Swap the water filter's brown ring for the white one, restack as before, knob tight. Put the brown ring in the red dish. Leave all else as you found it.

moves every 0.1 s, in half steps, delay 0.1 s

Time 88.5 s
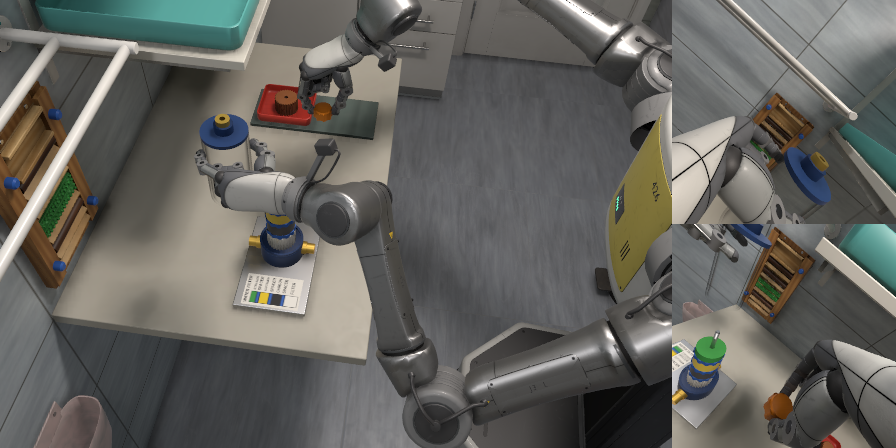C552 R496694470500600500400500502015t515529634i516572635m507548568r489546560e579653535 L463673422461521589592500540045t512491634i517409636m507451567r489453560e545728342

Rt499518495 L584506549t499479498
Rt499518495 L559524536t499479498
Rt499518495 L534542521t499479498
Rt499518495 L515546508t499479498
Rt499518495 L506538500t499479498e520524492
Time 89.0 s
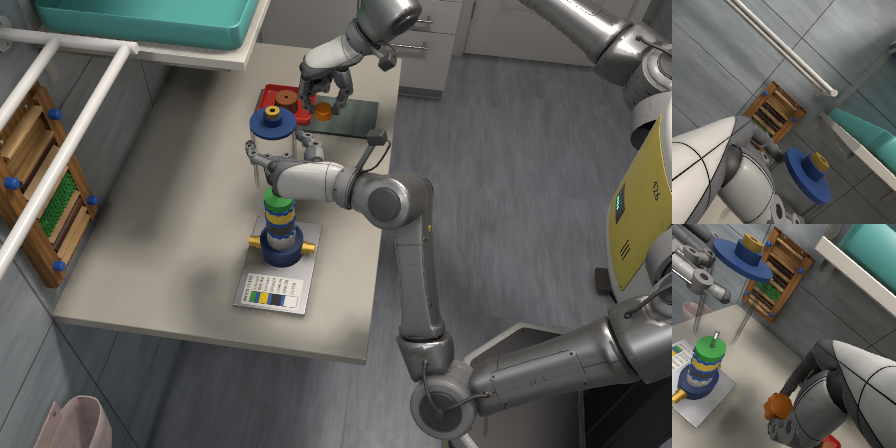C552 R497694470500600500400500502015t515529634i516572635m507548568r489546560e579653535 L479679431460520590591500540045t512491634i517409636m507451567r489453560e551737349

Rt499518495 L502520499t499479498e510512491
Rt499518495 L502506499t499479498
Rt499518495 Lt499479498
Rt499518495 Lt499479498
Rt499518495 L501500497t499479498
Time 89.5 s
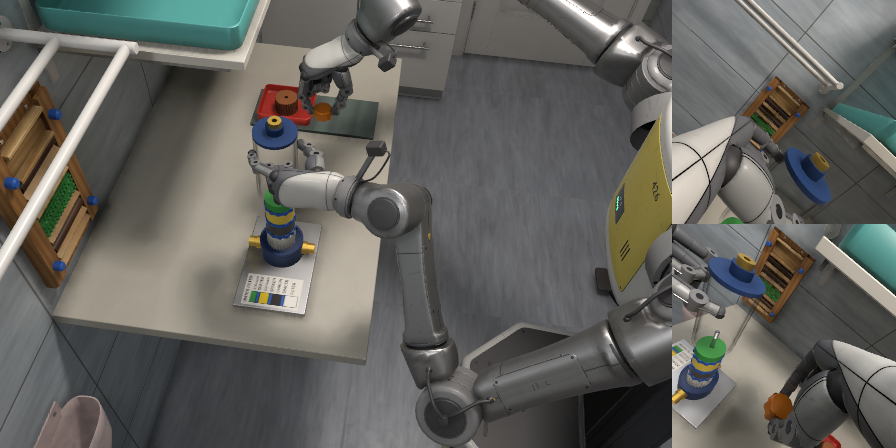C552 R496694470500600500400500502015t515529634i516572635m507548568r489546560e579653535 L479683431461520590592500540045t512491634i517409636m507451567r489453560e553740348

Rt499518495 L501508497502500499500t499479498
Rt499518495 L503520497t499479498
Rt498518495 L504536499t499479498
Rt498518495 L502548499499500498500t499479498
Rt498518495 L502554499t499479498e529528491
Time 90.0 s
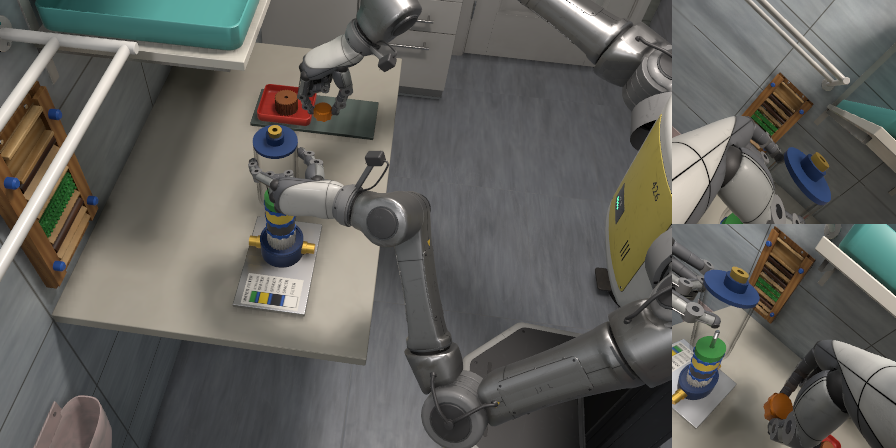C552 R496694470500600500400500502015t515529634i516572635m507548568r489546560e579653535 L479689431461520590592500540045t512491634i517409636m507451567r489453560e556743347

Rt498518495 L501558497t499479498e532528488
Rt498518495 L503560497t499479498e535532491
Rt498518495 L504558499t499479498e534530496
Rt498518495 L502546499t499479498
Rt498518495 L502530499t499479498
